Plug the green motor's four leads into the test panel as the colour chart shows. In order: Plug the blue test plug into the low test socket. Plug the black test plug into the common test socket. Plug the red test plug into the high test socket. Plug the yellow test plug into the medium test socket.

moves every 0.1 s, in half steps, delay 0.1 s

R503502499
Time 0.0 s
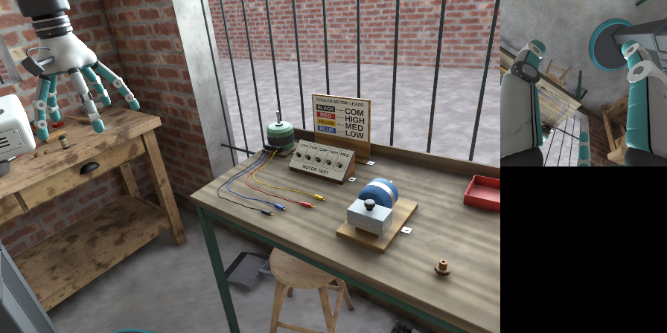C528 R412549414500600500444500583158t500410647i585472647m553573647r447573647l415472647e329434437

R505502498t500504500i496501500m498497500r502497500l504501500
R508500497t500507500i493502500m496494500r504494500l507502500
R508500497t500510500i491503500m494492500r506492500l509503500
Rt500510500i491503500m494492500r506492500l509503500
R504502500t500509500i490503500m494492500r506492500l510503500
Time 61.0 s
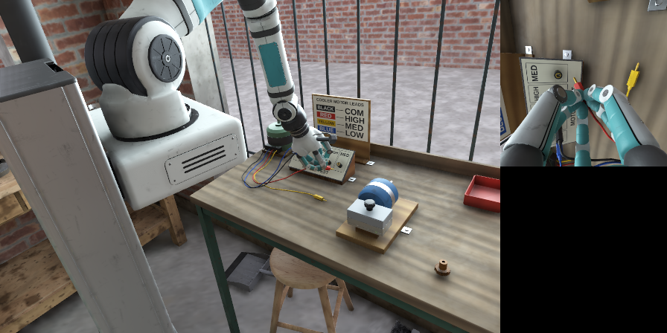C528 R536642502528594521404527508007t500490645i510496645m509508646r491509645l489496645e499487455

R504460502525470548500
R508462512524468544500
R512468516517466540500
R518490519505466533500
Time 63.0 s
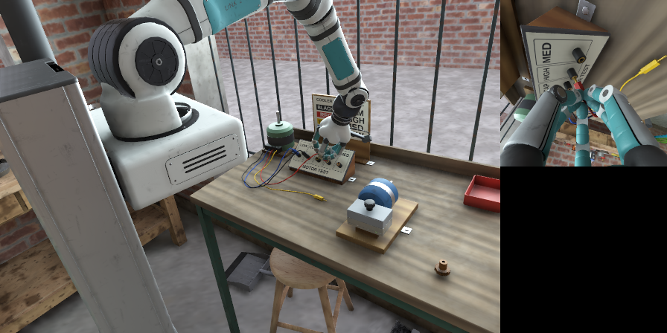C528 R541640511469590532407479470007t500490645i510496645m509509646r491509645l489496645e515503448

R501500498
hold
hold
R503498497r506495496
R505500498
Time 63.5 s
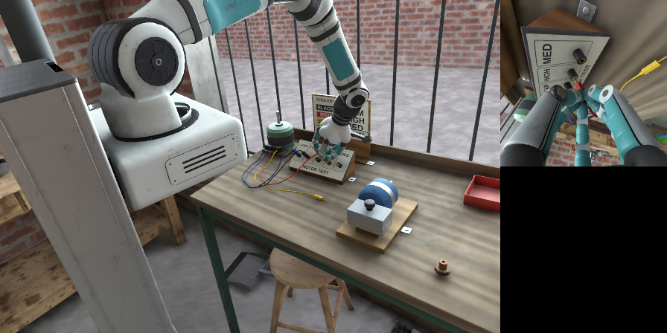C528 R542640511469590532407479470007t500490645i510496645m509509646r491509645l489496645e515503448

R506502501
R505506502
R505508502
R507510505
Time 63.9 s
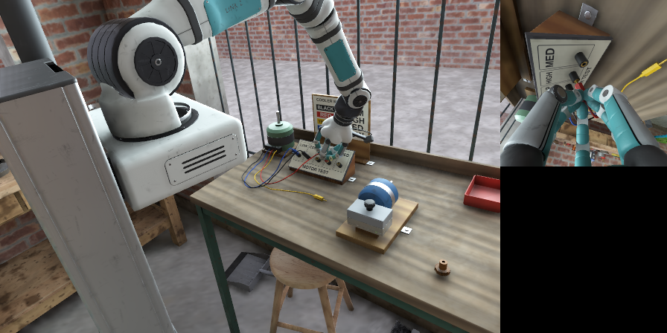C528 R543641512469590532407479470008t500490645i510497645m509509646r491509646l489496645e516505448

R508510506
R508512506
R508512506t500503499i495501498m494494497r505494497l504501498
R507512505i495501497m494494496
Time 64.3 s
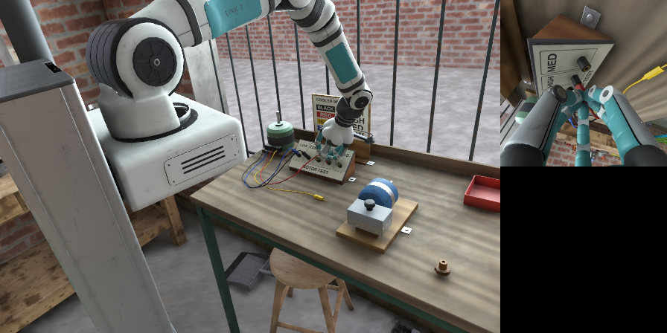C528 R544642513469590532407478470009t500491645i510498645m509511646r491511646l489497645e516508448

hold
R503506503m494493496r506492496
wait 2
R500504500
R498502499m493492495
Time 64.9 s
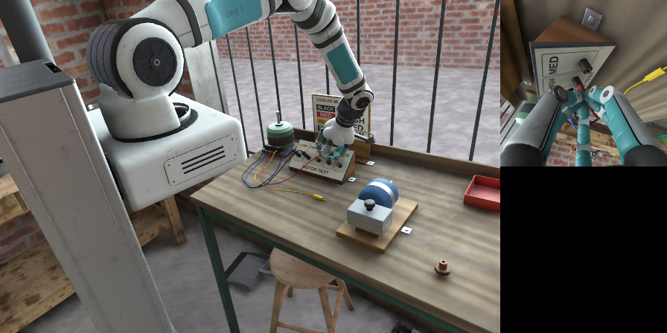C528 R544642513469589532407478470010t500491645i510498645m509511647r492512647l489498645e516508448

R496498498
R497496497i495500498r505493496
R497496497t500496500i501499499m497499497r502499497l498498499
R497494497t500486501i512495501m504508499r495508499l488495501
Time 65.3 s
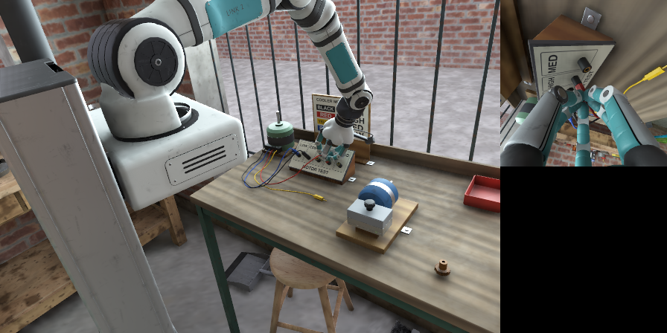C528 R544642513469590532407479470008t500491645i510497645m509510647r491510647l489497645e516507448

R496490494t500479501i519493501m509515500r491515500l482493501
R497486492t500482501i518494502m509516501r490515501l483495502
R497478488m507511501
R497470483m503505501r497504501
